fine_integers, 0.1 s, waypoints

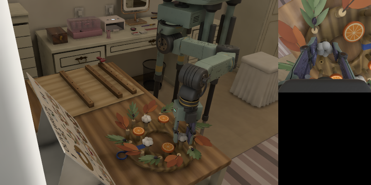R 662 398 72, 0 0 -100, 78 -63 -1, 36. Base. Camera 1293 723 672, -65 -55 -52, -67 74 5
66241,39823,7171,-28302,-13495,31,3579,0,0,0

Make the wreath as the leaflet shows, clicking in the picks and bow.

66234,39812,7418,-28299,-13622,-21,52,-2,2,0
